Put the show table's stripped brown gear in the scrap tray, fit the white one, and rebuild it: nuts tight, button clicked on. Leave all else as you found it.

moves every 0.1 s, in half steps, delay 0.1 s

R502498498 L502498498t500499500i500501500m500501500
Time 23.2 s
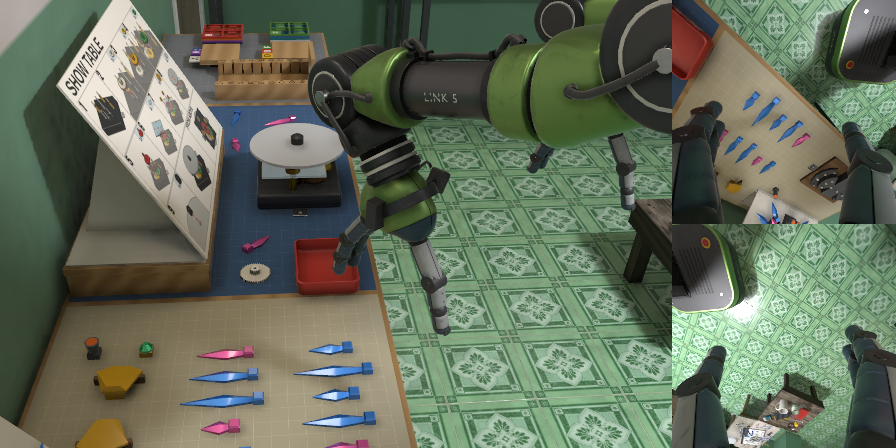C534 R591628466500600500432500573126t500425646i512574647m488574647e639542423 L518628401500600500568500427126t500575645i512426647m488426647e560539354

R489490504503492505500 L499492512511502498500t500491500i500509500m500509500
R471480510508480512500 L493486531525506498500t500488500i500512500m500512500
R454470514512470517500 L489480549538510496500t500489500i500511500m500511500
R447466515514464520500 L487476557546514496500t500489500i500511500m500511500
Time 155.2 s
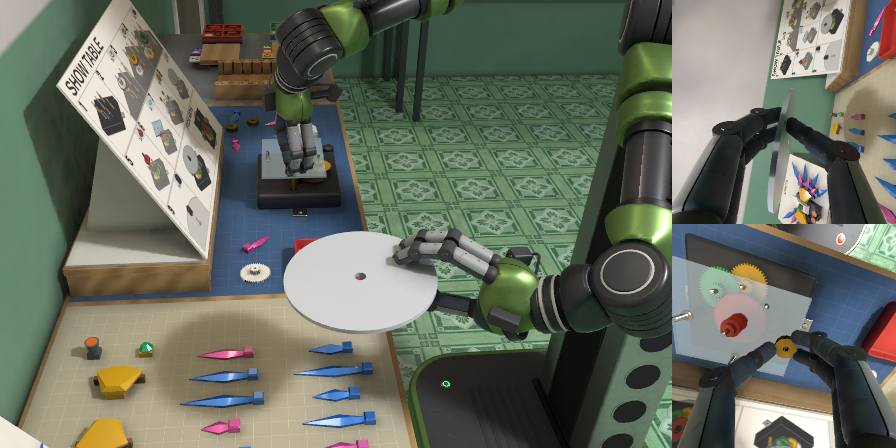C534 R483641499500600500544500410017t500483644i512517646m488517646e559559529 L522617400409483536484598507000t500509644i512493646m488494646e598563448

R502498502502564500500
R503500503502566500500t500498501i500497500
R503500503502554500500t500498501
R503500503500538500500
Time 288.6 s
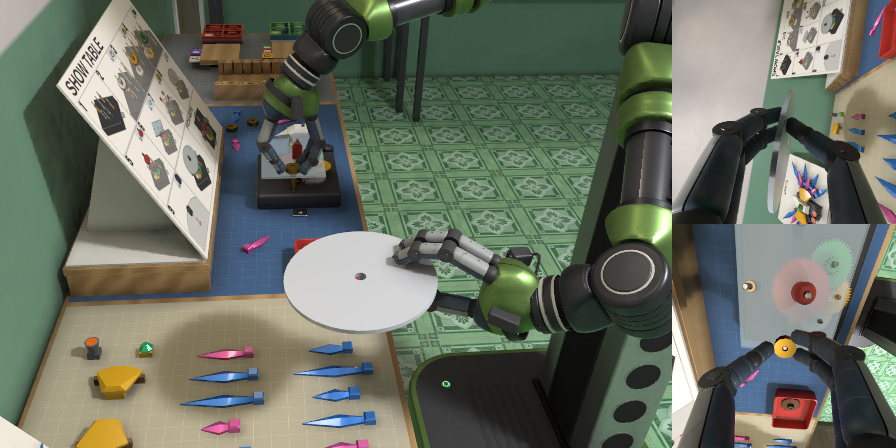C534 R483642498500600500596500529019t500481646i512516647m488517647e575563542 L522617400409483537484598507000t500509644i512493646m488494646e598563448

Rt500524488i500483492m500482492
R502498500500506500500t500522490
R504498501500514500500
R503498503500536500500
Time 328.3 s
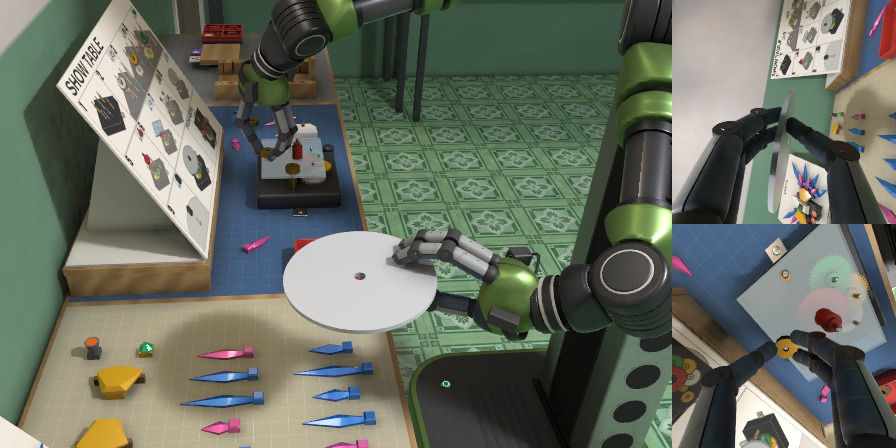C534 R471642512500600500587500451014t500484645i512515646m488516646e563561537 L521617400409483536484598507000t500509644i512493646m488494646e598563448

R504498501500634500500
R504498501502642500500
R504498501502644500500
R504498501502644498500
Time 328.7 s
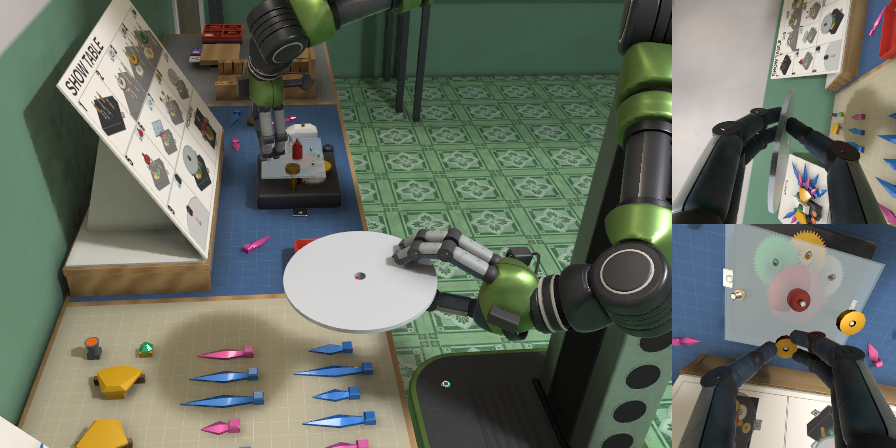C534 R472642512500600499540499408014t500484645i512515646m488516646e553557532 L521617400409483536484598507000t500509644i512493646m488494646e598563448

R502496500500646498500
R502496500500646498500
R502496500500638498500
R502496500500624498500
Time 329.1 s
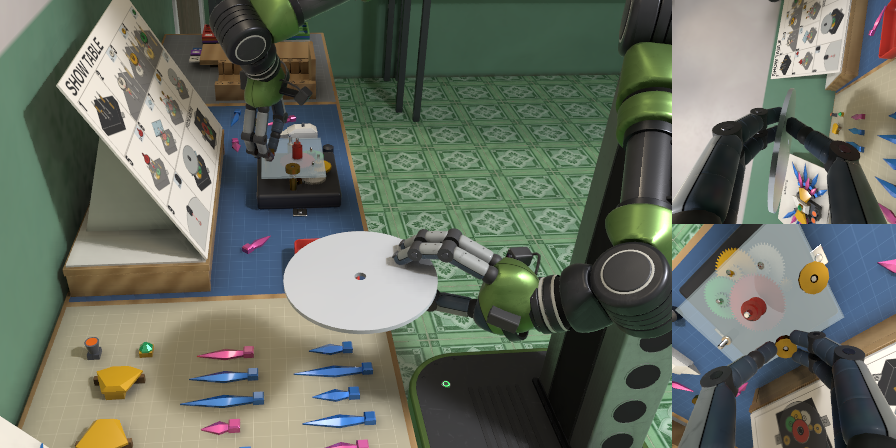C534 R472642512499600499459499409014t500484645i512515646m488515646e538550527 L522617400409483536484598507000t500509644i512493646m488494646e598563448

R502496500500600498500
R502496500500570498500
Rt500511496i500491497m500491497
R502496502498508500500t500499500i500499500m500499500
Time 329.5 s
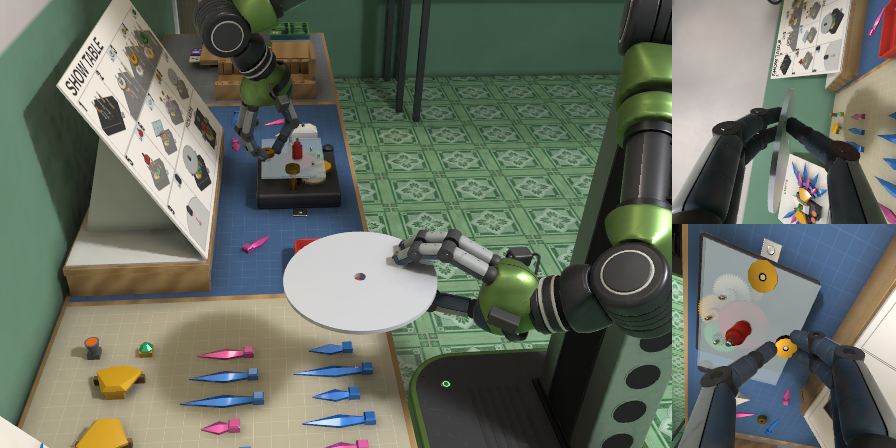C534 R472642512500600501412500452014t500484645i512515646m488515646e529544527 L521617400409483536484598507000t500509644i512493646m488494646e598563448

R502494502498476500500t500499500i500501500m500501500
R502494502498442500500t500498500i500503500m500503500
R502494502500410500500t500497500i500504500m500504500
R502496502500384500500
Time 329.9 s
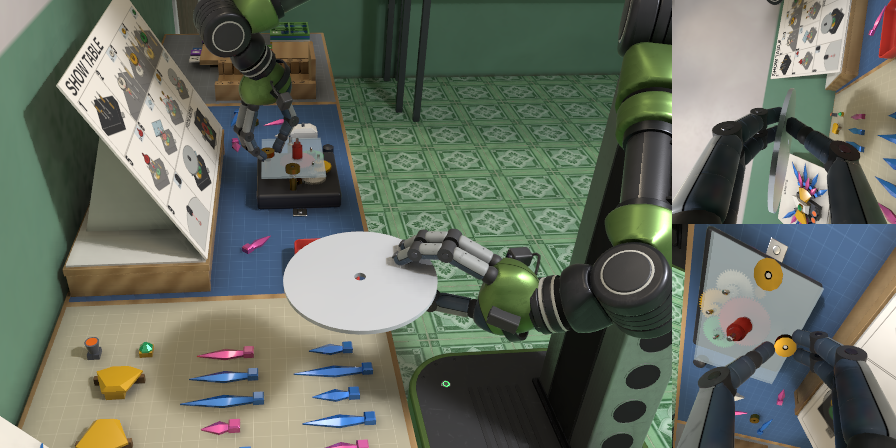C534 R472641512500600500418500443019t500481645i512517647m488517647e530545527 L521617400409483536484598507000t500509644i512493646m488494646e598563448

R502498502500368500500t500498500
R502498502502360500500i500502500m500502500
R502498502502356500500t500499500
R502498502502356502500t500499500
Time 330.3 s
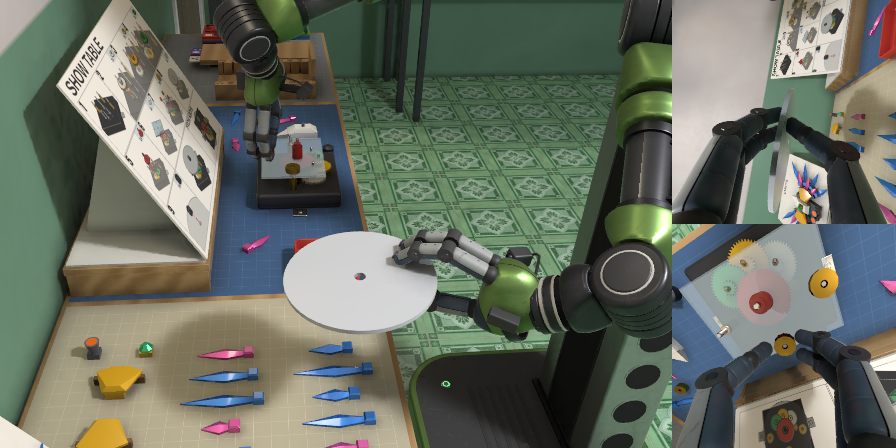C534 R471641512500600499485499401025t500478645i512521647m488521647e540551527 L521617400409483537484598507000t500509644i512493646m488494646e598563448

R502498502502356502500t500499500m500501500
R502500502500354502500
R502502500500362502500i500501500
R500502500500376502500
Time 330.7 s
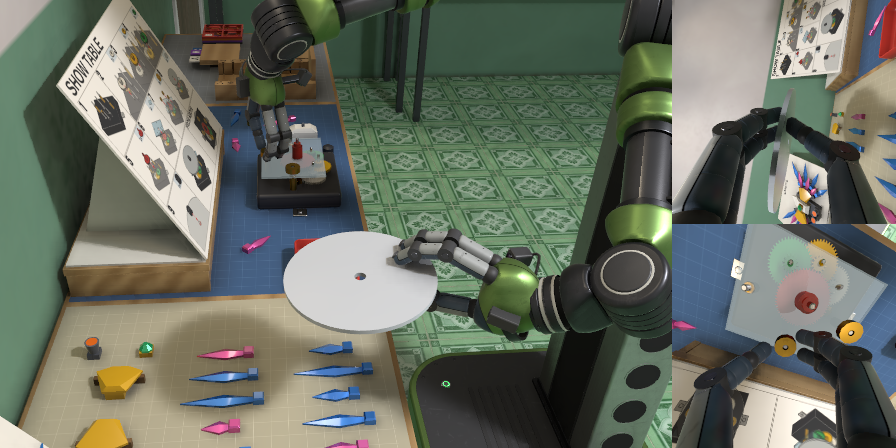C534 R471641512501600499554499416027t500477645i512521647m488522647e555558533 L521617400409483537484598507000t500509644i512493646m488494646e598563448

R500502500499402504500t500505500i500494500m500495500
R500500500499432504500
Ri500494500m500495500
R500498500500494502500t500505500i500494499m500495500
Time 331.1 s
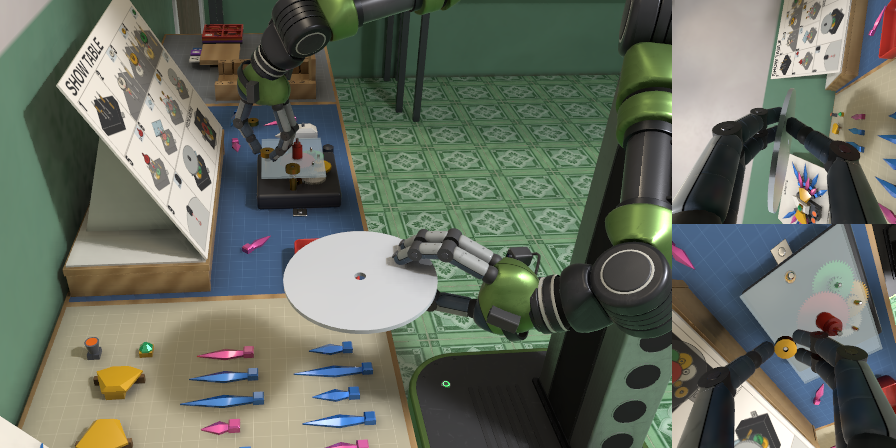C534 R471642512501600500594499466019t500481645i512517647m488518647e564561538 L521617400409483537484598507000t500509644i512493646m488494646e598563448

R502500500500526502500t500501500i500497499m500499500
R502500500500558502500t500509497i500492497m500493497
R504500501500590500500t500517492i500485494m500486494
R502498500500616500500t500522488i500482492m500482492
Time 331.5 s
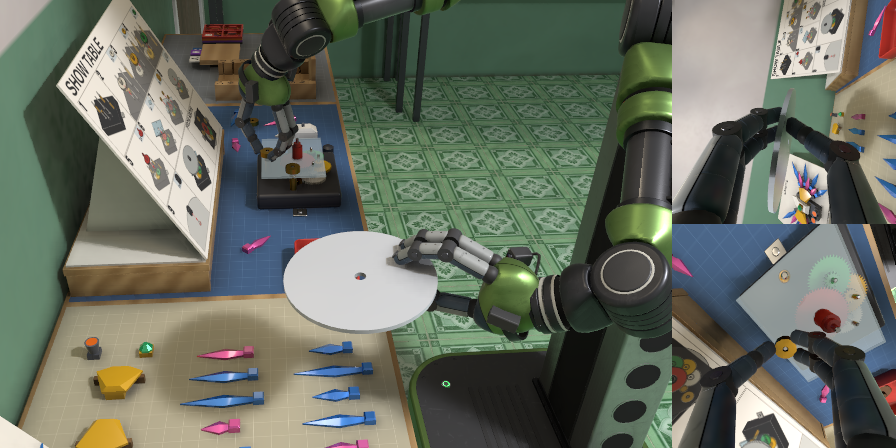C534 R472642512500600500587500450016t500483645i512515647m488516647e563561537 L522617400409483537484598507000t500509644i512493646m488494646e598563448

R502498500500632500500t500522489
R502496500500642500500m500483493
R502496498502644500500
R500496498502646500500
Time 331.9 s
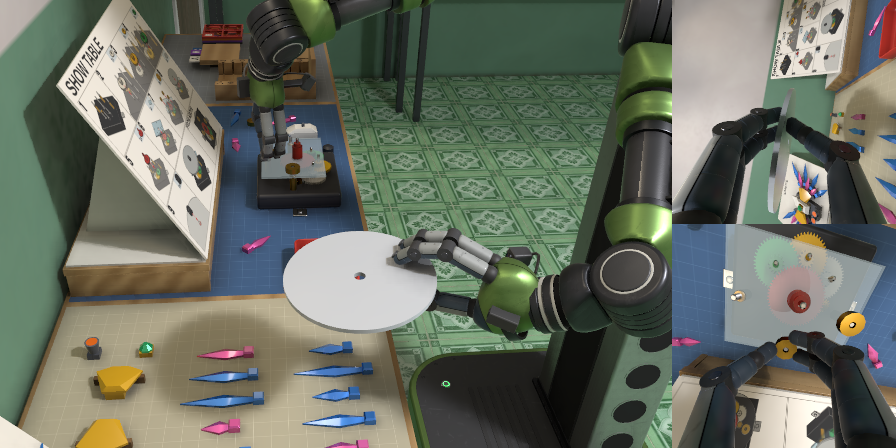C534 R472642513500600499530499405013t500484644i512514646m488516646e553557532 L521617400409483537484598507000t500509644i512493646m488494646e598563448

R500496500502646498500
R500496500500646498500
R500496500500638498500
R500496502500624498500
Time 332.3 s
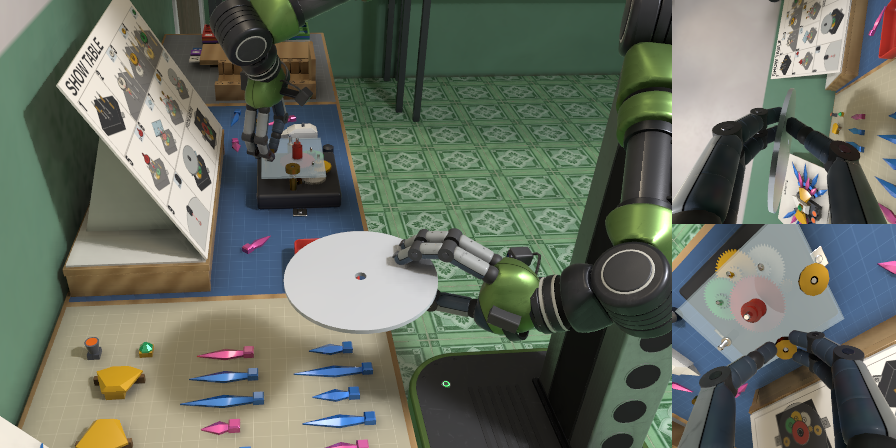C534 R472642512499600499450499414013t500484644i512514646m488516646e537549527 L522617400409483536484598507000t500509644i512493646m488494646e598563448

R502496502500600498500
R502496502500570498500
R502494502t500511496i500492497m500491497
R501494504498510498500t500499500i500499500m500499500
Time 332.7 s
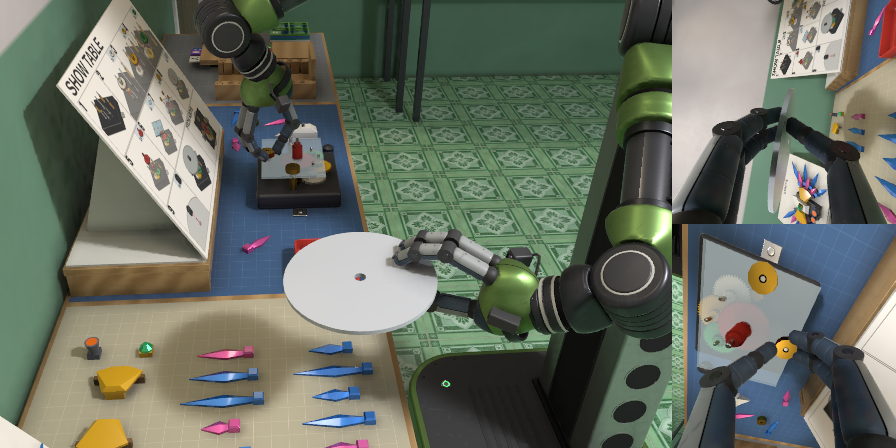C534 R472642512500600501413500452013t500484644i512514646m488516646e529544527 L521617400409483536484598507000t500509644i512493646m488494646e598563448

R501492504498480500500t500498500i500501500m500501500
R501492504500450500500t500498500i500502500m500502500
R501494504500422500500t500497499i500503499m500504499
R500496502500398500500t500498500
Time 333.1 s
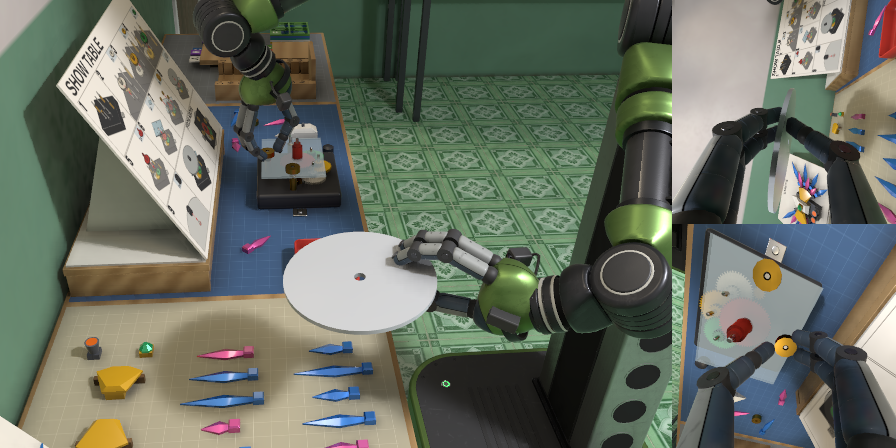C534 R472641512500600500420500440020t500481645i512518647m488518646e530545527 L521617400409483536484598507000t500509644i512493646m488494646e598563448

R502498502500382500500t500499500m500502500
R502498502500376500500i500502500
R502498502500374500500t500499500i500502500m500501500
R502498502502372500500i500502500m500501500
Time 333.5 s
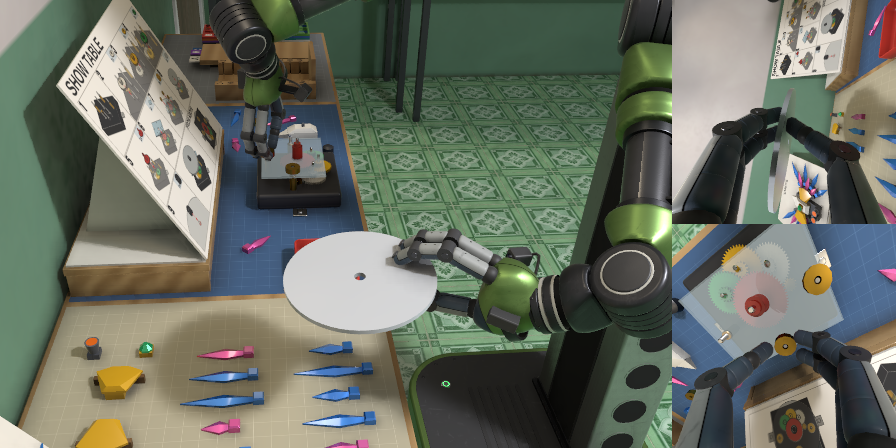C534 R472641512500600499465499406023t500479644i512519646m488520646e538550527 L521617400409483537484598507000t500509644i512493646m488494646e598563448

R502498502502372502500t500498501i500502501
R502500502502372502500m500501501
R502502500500380502500
R502502500500390502500
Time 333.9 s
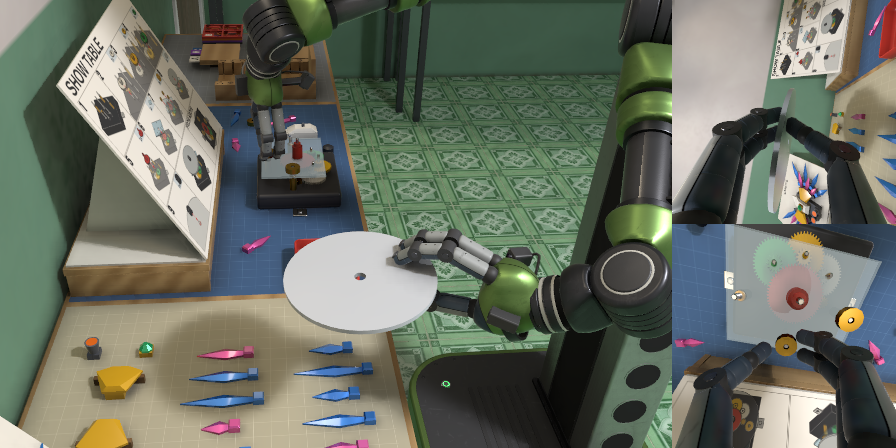C534 R471641512501600500545499411027t500477645i512522647m488522646e552557531 L521617400409483537484598507000t500509644i512493646m488494646e598563448

R500502500500414502500t500505500i500495500m500495500
R500500500500440502500i500494500
R500500500500464502500t500505500i500494500m500495500
Rt500505500i500494500m500495500
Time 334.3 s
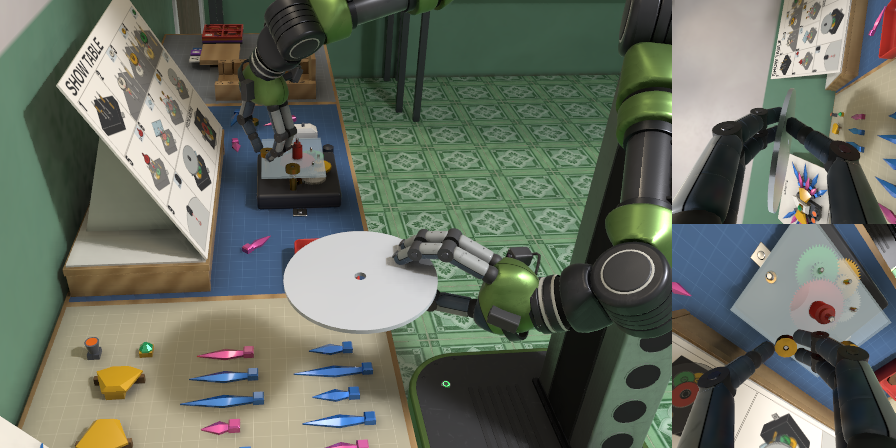C534 R471642512501600500581500442020t500481645i512518647m488518647e560560536 L521617400409483537484598507000t500509644i512493646m488494646e598563448

Rt500501500i500498499m500499500
Rt500508497i500492497m500493498
R502500502t500516493i500485494m500487495
Rt500522489i500481492m500482492
Ri500481492
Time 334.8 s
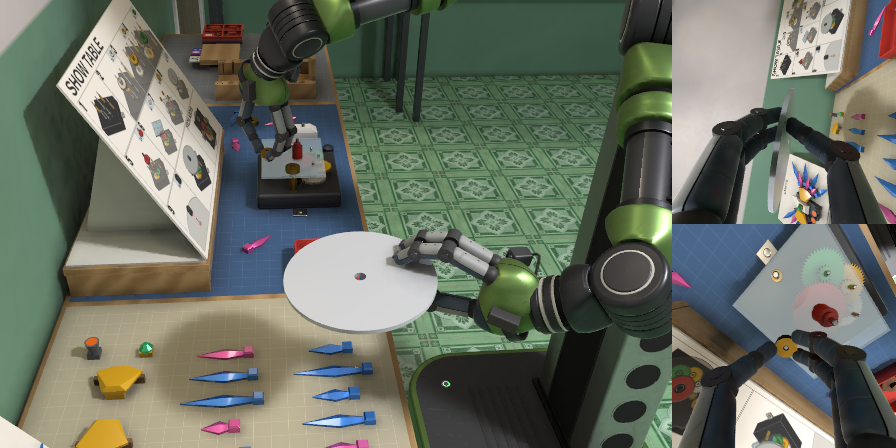C534 R471642512500600500584500446014t500484645i512516647m488516646e562561536 L521617400409483536484598507000t500509644i512493646m488494646e598563448

Rt500521490i500481492m500482492
R502498500500504500500
R502498500500512500500
R504498501500528500500
R504498501500552500500
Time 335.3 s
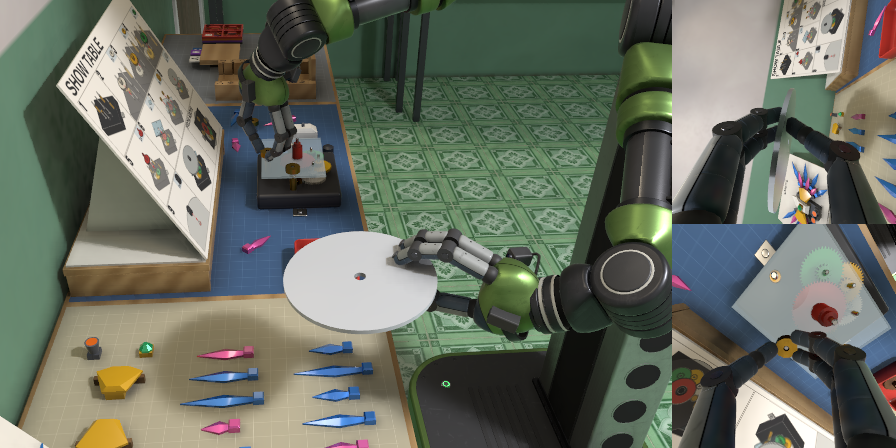C534 R471642512500600500582500443014t500485644i512516646m488516646e561561536 L521617400409483536484598507000t500509644i512493646m488494646e598563448

R504498501500578500500
R504498501500602500500
R504498501502616500500
R504498501502622500500
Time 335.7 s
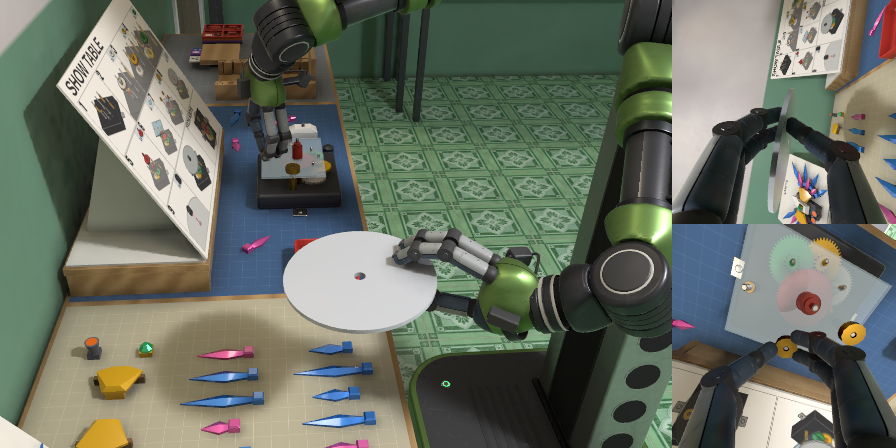C534 R471642512500600499555499417014t500485644i512515646m488516646e555559533 L521617400409483536484598507000t500509644i512493646m488494646e598563448

R504498499502626500500
R502498500500626500500
R502498500500620498500
R502496500500608498500
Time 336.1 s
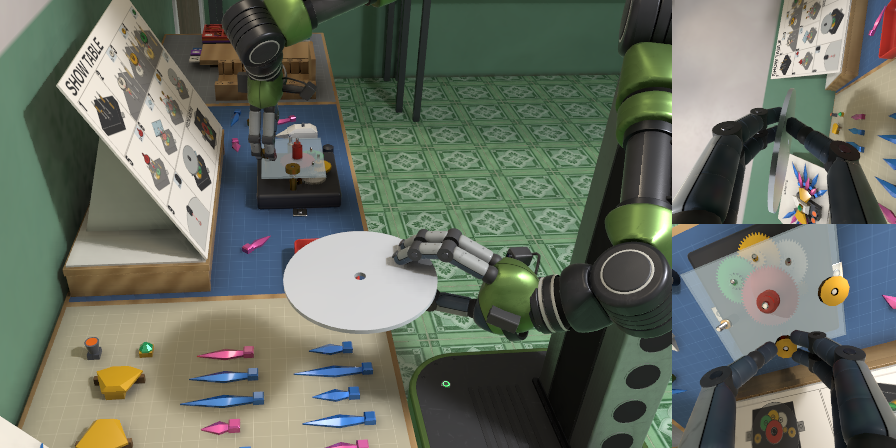C534 R472642512499600499479499402014t500484644i512515646m488515646e543553528 L521617400409483536484598507000t500509644i512493646m488494646e598563448

R502496500500586498500
R502496500500562498500
R502498500500538498500
hold
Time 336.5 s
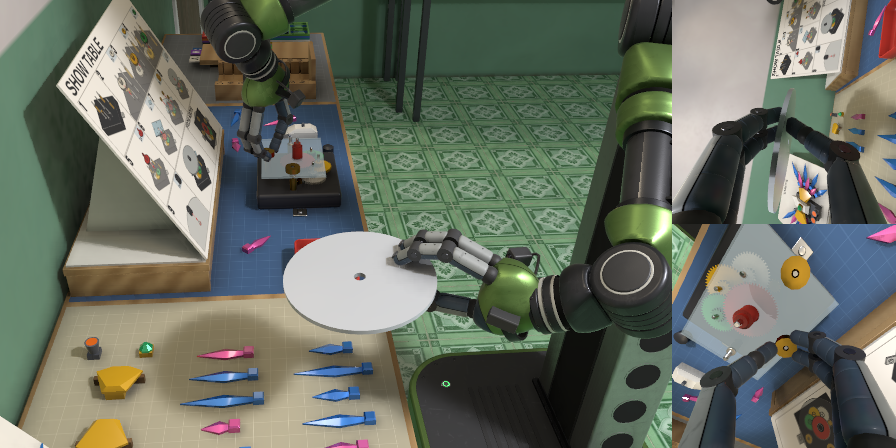C534 R472642512500600500437500423014t500484644i512515646m488515646e534547527 L521617400409483536484598507000t500509644i512493646m488494646e598563448

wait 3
Rt500516493i500486495m500487495
Rt500506498i500495499m500495499
Rt500499500i500501500m500501500
R502498502t500498500i500502500m500502500
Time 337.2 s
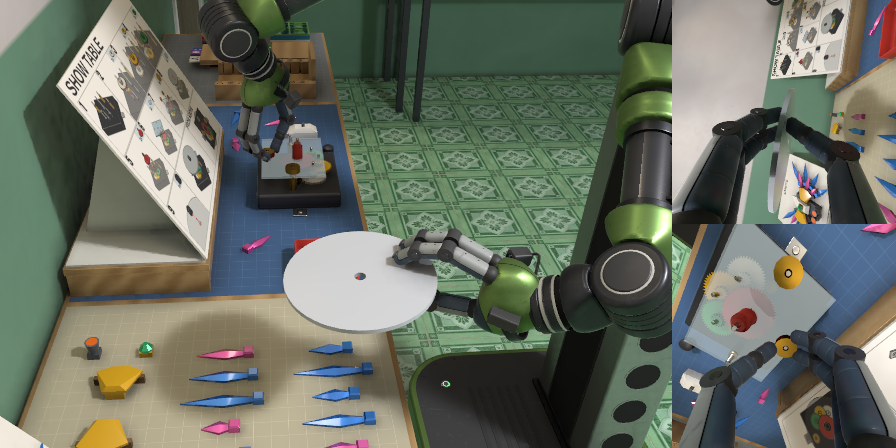C534 R472642512500600500433500426015t500483645i512516647m488516647e532546526 L521617400409483536484598507000t500509644i512493646m488494646e598563448

Rt500497500i500503500m500503500
Rt500497500i500504500m500504500
Rt500494500i500507500m500505500
hold
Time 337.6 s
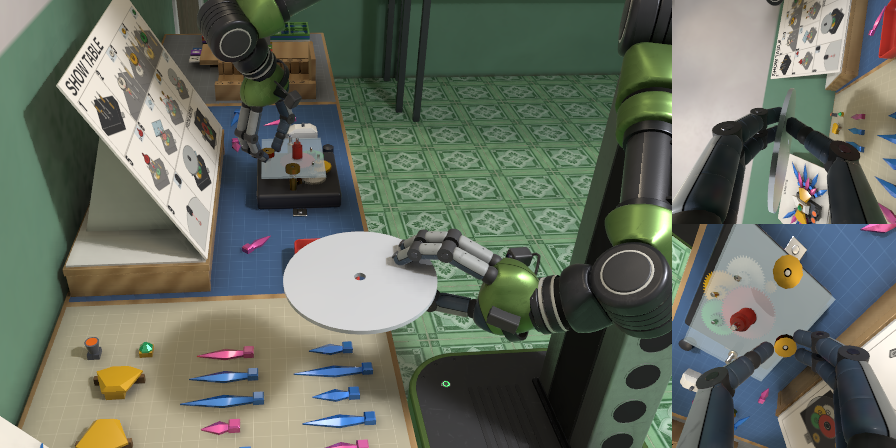C534 R472642512500600500433500426022t500480645i512519647m488519647e532546526 L521617400409483536484598507000t500509644i512493646m488494646e598563448

Ri500504500m500503500
R504498501t500499501i500501500
hold
hold
hold
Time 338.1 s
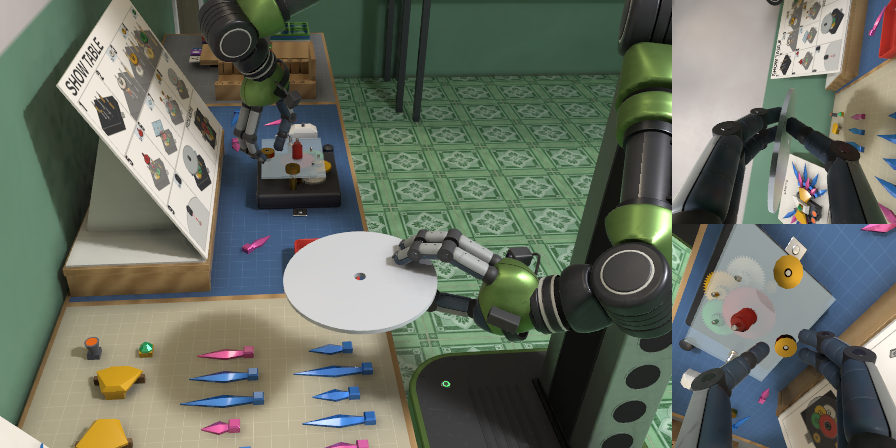C534 R472642512500600500433500426031t500475646i512524647m488523647e532546526 L521617400409483536484598507000t500509644i512493646m488494646e598563448

R502482502500498500500
R501464504500494500500
R497444520500482500500
R493438541500470502500
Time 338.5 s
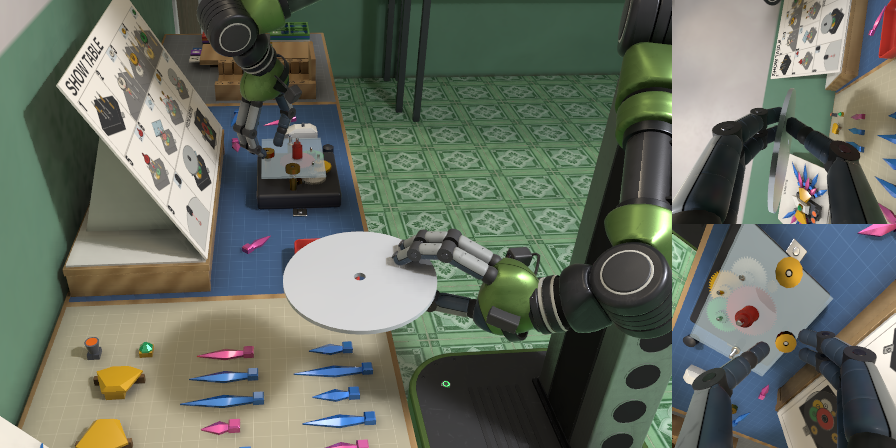C534 R472640513500600500434500425031t500475646i512524647m488524647e533547527 L521617400409483536484598507000t500509644i512493646m488494646e598563448

R487452573500460500500
R482472598500456500500
R476490614500454500500
R475496619500454500500
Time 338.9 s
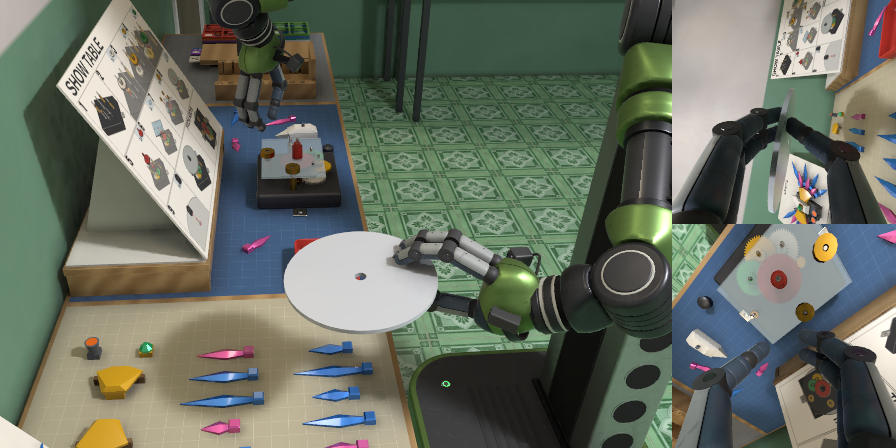C534 R469631524500600499452500412031t500475646i512524647m488524647e540552532 L522617400409483537484598507000t500509644i512493646m488494646e598563448

R475498619502454500500
R475500619502456500500
R475502619502456502500
R475508619502456502500
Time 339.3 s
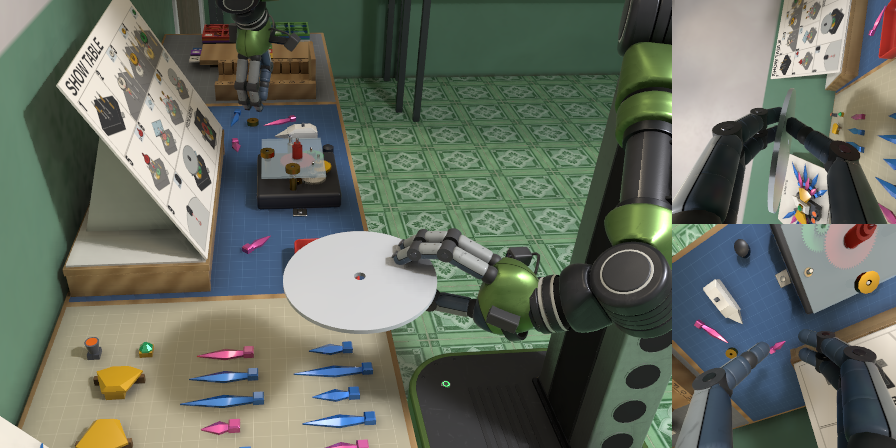C534 R465631542501600499474499404031t500475646i512524647m488524647e543554539 L521617400409483537484598507000t500509644i512493646m488494646e598563448

R475518619502454502500
R476528615502454502500
R477544608502454500500
R481560594502456500500
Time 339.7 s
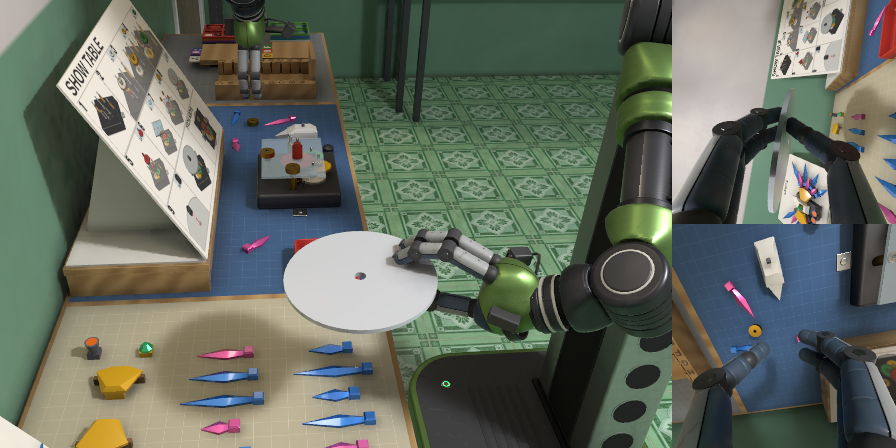C534 R460635564501600499503499400031t500475646i512524647m488524647e544555546 L521617400409483537484598507000t500509644i512493646m488494646e598563448

R486570571502456502500
R492574545500456502500
R497564524500460502500
R500552510500466502500
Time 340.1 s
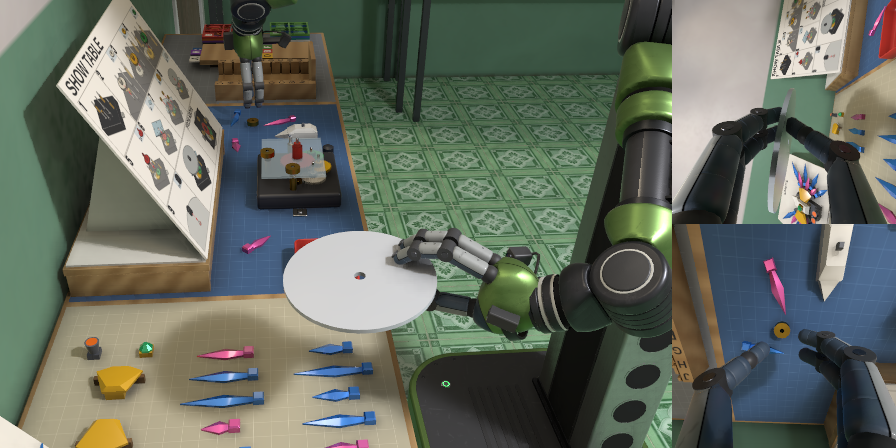C534 R458646575501600500528499404031t500475646i512524647m488524647e540553550 L521617400409483537484598507000t500509644i512493646m488494646e598563448

R502532502
R502516500500490502500
hold
hold
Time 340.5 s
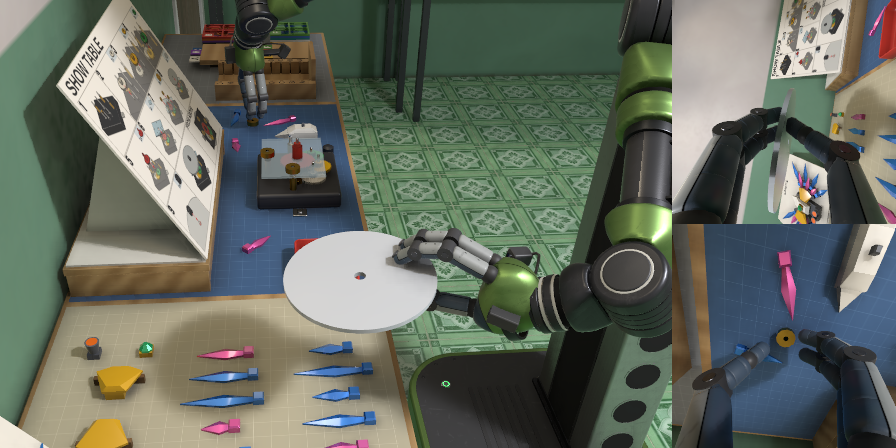C534 R457652576500600500539499408031t500475646i512524647m488524647e538552551 L521617400409483537484598507000t500509644i512493646m488494646e598563448

hold
R502508498
R502516498
R502522500
R502524500
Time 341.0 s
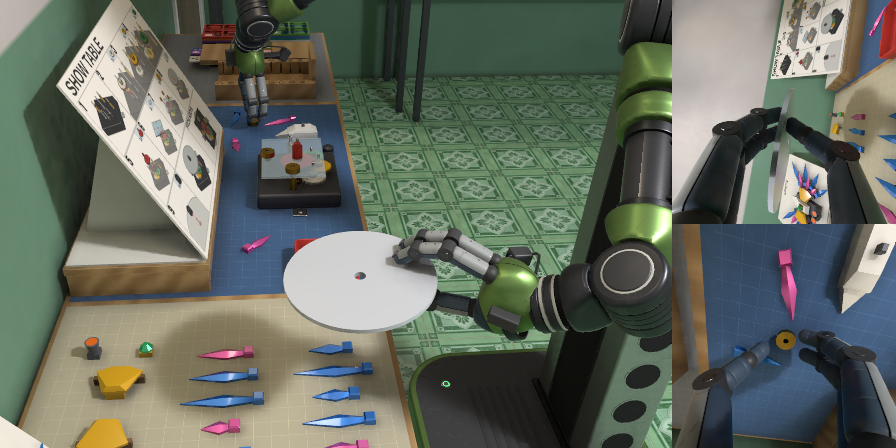C534 R458654576500600500539500408031t500475646i512524647m488524647e537552552 L521617400409483537484598507000t500509644i512493646m488494646e598563448

R502520500
R502516498
R502508498
hold
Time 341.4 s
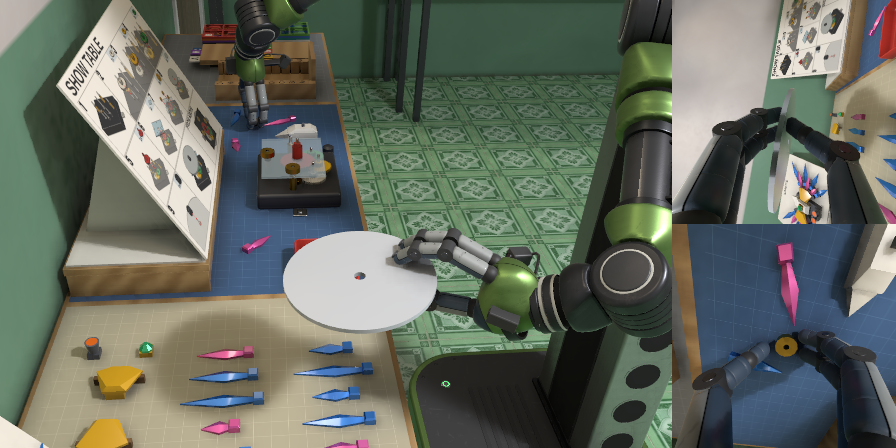C534 R457657576500600500539500408031t500475646i512524647m488524647e533549552 L521617400409483537484598507000t500509644i512493646m488494646e598563448

hold
Rt500505500i500496500m500496500
Rt500506500i500495500m500495500
Ri500495500m500495500
Rt500506500i500495500m500495500
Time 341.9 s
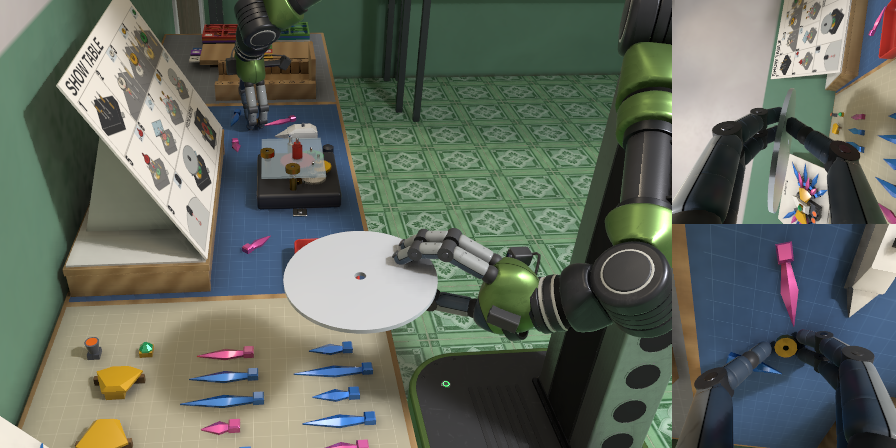C534 R458657576500600500539500408026t500478646i512521647m488521647e532548552 L521617400409483536484598507000t500509644i512493646m488494646e598563448

Rt500506500i500495500m500495500
Rt500506500i500495500m500495500
Rt500502499i500499499m500499499
R504500499500500500500t500510495i500493497m500493497
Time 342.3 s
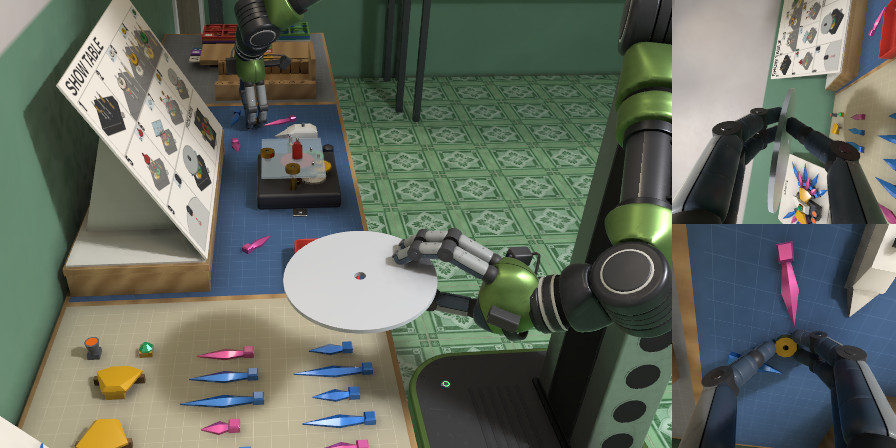C534 R457657576500600500539500408017t500482647i512517647m488517647e532548552 L521617400409483537484598507000t500509644i512493646m488494646e598563448

Rt500519491i500486494m500487494
R502500500t500523488i500482492m500482492
Rt500522490i500482493m500482493
Rt500521490
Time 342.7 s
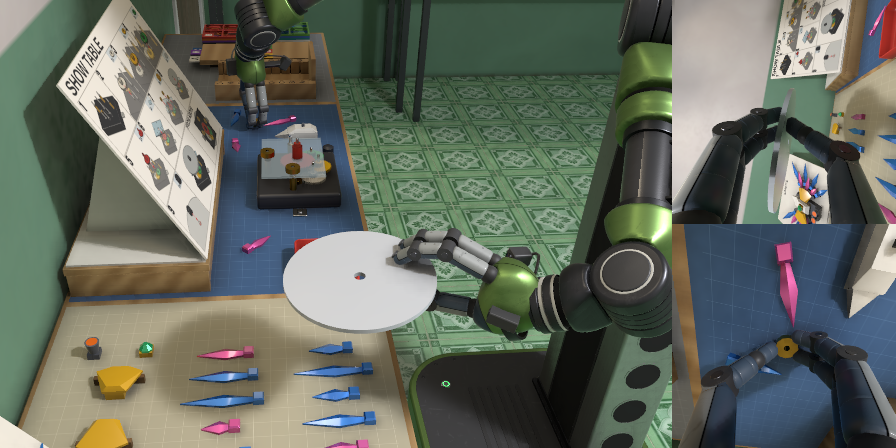C534 R458658576500600500539500408014t500485644i512517646m488516646e532549552 L521617400409483537484598507000t500509644i512493646m488494646e598563448

Rt500520491i500481493
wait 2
R502482500500496500500
R502462498500490500500
R506442493500476500500
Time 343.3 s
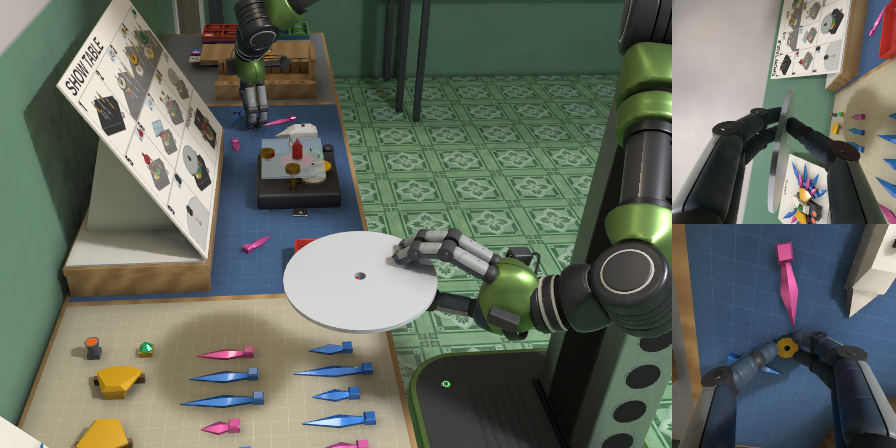C534 R457657576500600500540500408014t500485644i512517646m488516646e533549552 L521617400409483536484598507000t500509644i512493646m488494646e598563448

R509430486500464502500
R517424469500456502500
R525426454500454502500
R533436438500454500500
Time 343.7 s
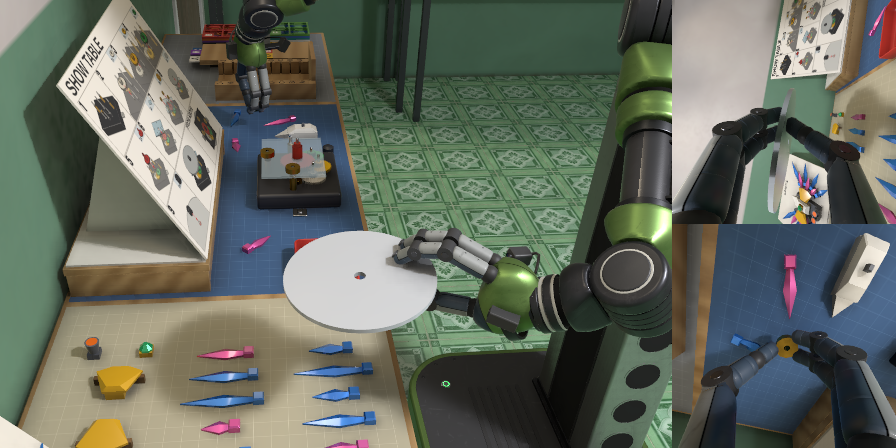C534 R458647574500600500555500416014t500485644i512517647m488516646e547556550 L521617400409483537484598507000t500509644i512493646m488494646e598563448

R537448426500452500500
R539462419500452500500
R542472415500452500500
R543482411500454500500
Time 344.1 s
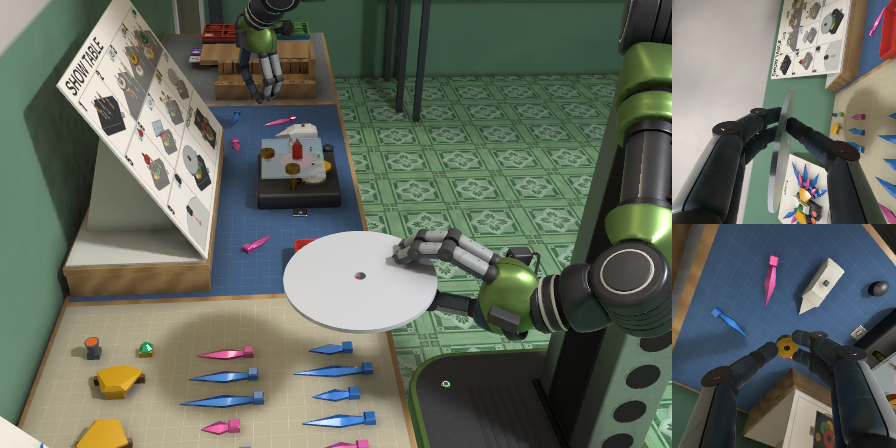C534 R464637562500600500575500434014t500485644i512517647m488516646e561561547 L521617400409483537484598507000t500509644i512493646m488494646e598563448

R545488412498454500500
R545494410498452500500
R545498412498452500500
R542498413498452500500
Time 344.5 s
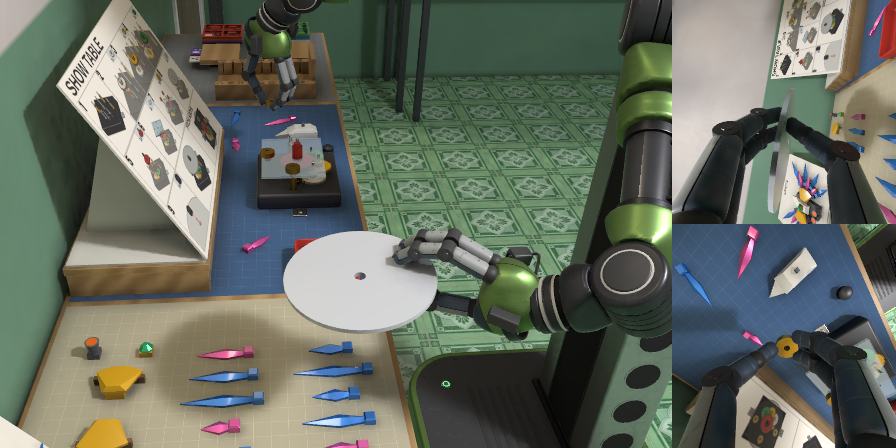C534 R471635548500600500590500457014t500485644i512517647m488516646e571563545 L521617400409483537484598507000t500509644i512493646m488494646e598563448

R542498417500454500500
R537500426500454500500t500519492i500480492
R530504439498454500500
R522510458498458500500
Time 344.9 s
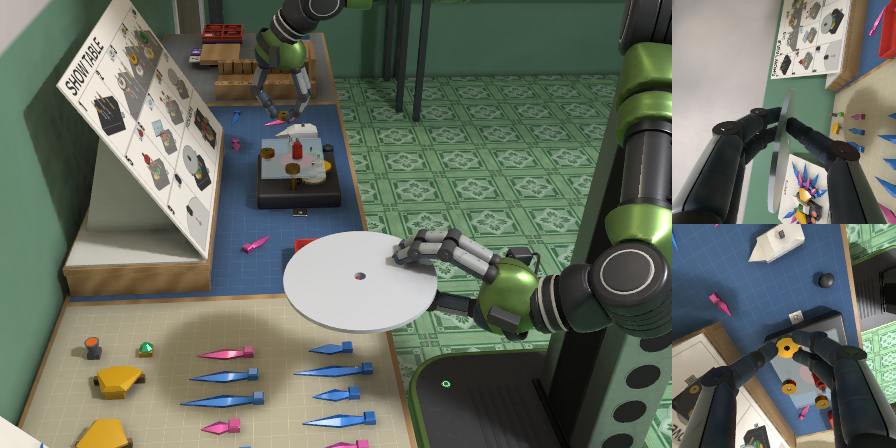C534 R477635533500600501599500483014t500485644i512517647m488516646e578564545 L521617400409483536484598507000t500509644i512493646m488494646e598563448

R514516473498466502500
R509514488498478502500
R505508495
hold
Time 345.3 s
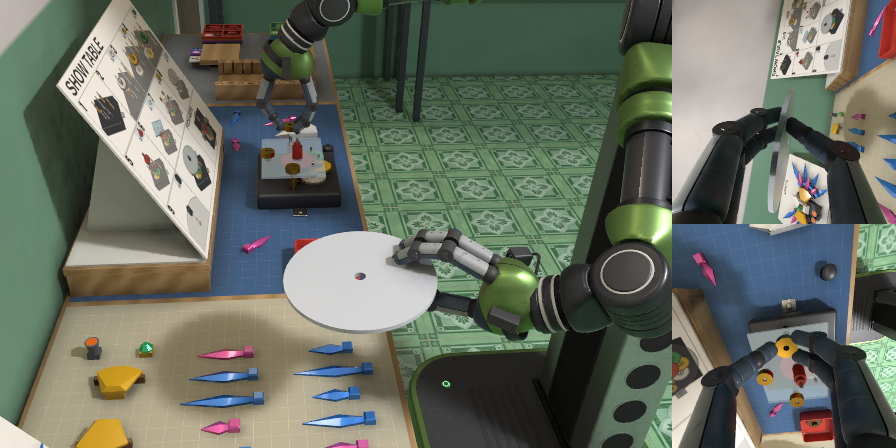C534 R480637527500600500600500504014t500485645i512516646m488515646e581564546 L521617400409483537484598507000t500509644i512493646m488494646e598563448

hold
hold
R502504500
R502508500500500498500
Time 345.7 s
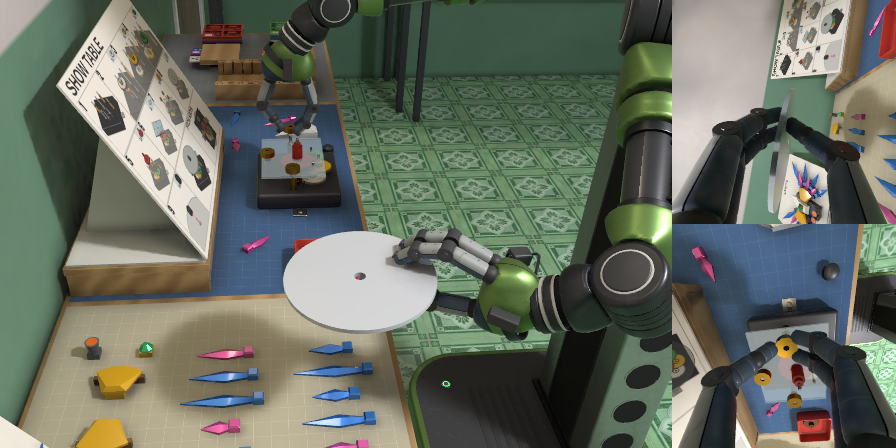C534 R480638527499600500600501506014t500485645i512516646m488515646e581564546 L521617400409483537484598507000t500509644i512493646m488494646e598563448

R502512498
R504512499
R504510501
hold
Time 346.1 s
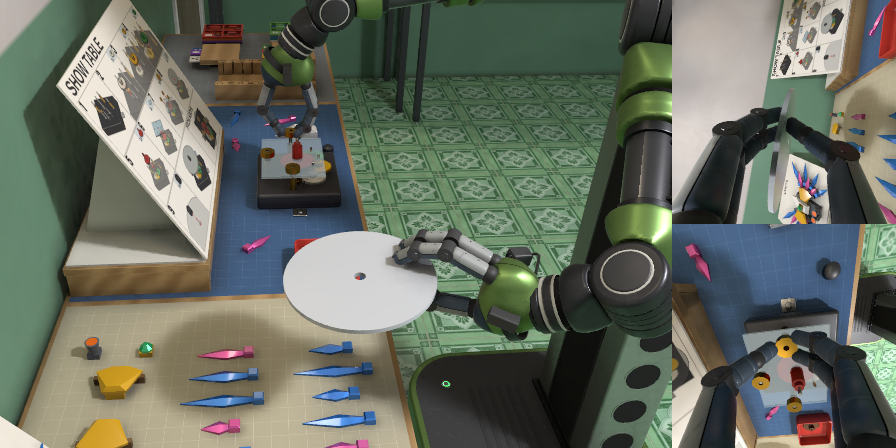C534 R480640527501600500600500506014t500485645i512516646m488515646e580564545 L521617400409483536484598507000t500509644i512493646m488494646e598563448

R502500500
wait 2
R502504500
R502510500
R502510502500510500500
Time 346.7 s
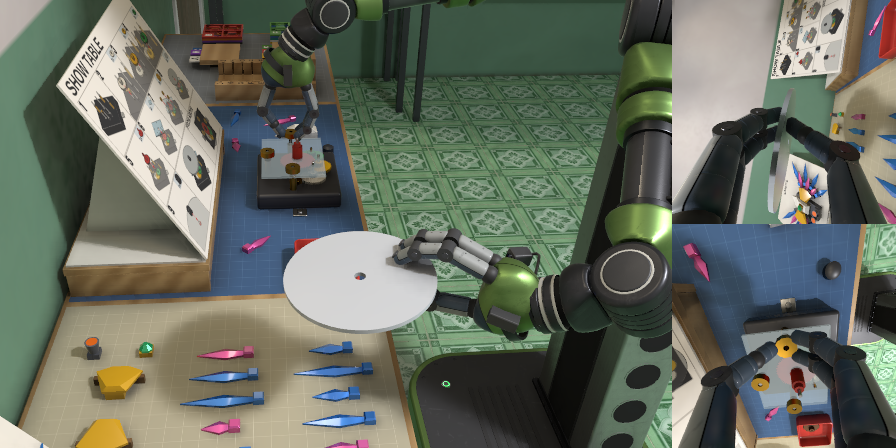C534 R480640527500600500600500506014t500485645i512516646m488515646e580564545 L521617400409483536484598507000t500509644i512493646m488494646e598563448

R503506503500524500500
R503502503500552500500
R505502503500580500500
R505500503500610500500
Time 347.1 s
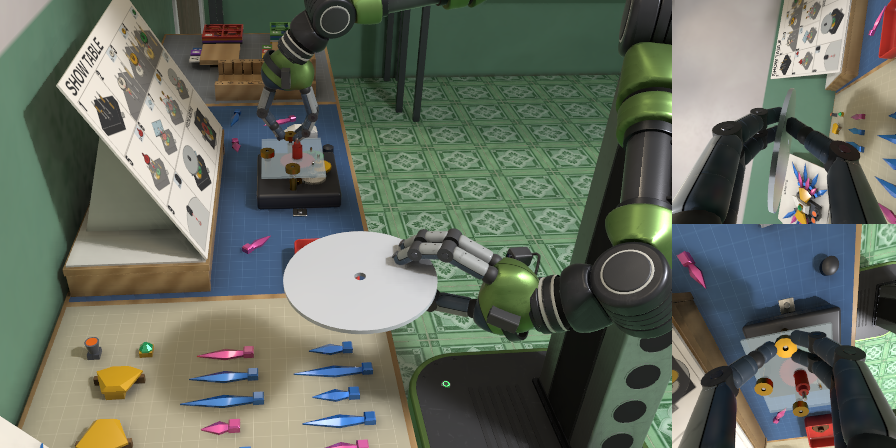C534 R480641527501600500600499493014t500484645i512515646m488514646e579564545 L521617400409483536484598507000t500509644i512493646m488494646e598563448

R505500503502630500500
R503500503502640500500
R503500503504644501500
R504500501504646501500
